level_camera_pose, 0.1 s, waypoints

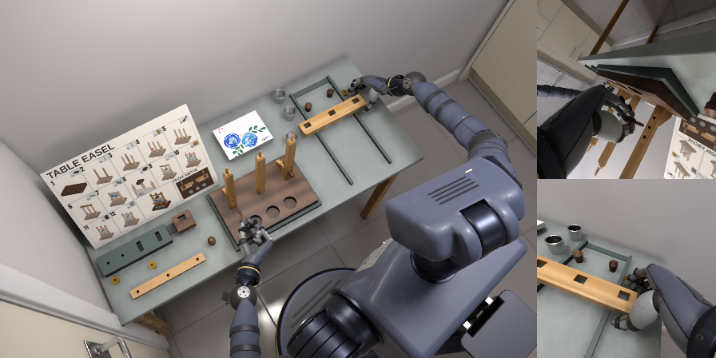R 316 1374 860, -36 91 -20, -49 0 87, 62, tips 15 8 125, 21 85 125, 4 85 125, -13 86 121, -28 88 109. L -46 1304 408, -37 -4 93, -78 -52 -33, 5, tips 14 -36 124, 24 -57 126, 7 -54 125, -10 -43 56, -22 -42 51. Base. Camera 1405, 1 92 39, 100 -1 0
R579844465464591480451500587062t500500500i500500500m500500500r500500500l500500500 L488826352463496593422448467005t500500500i500500500m500500500r500500500l500500500 B500500500

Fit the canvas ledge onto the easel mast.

R579844465465591479450500587054t500503500i500495500m500495500r500495500l500494500 L488826352463496593422448466000t501493498i498508497m500502499
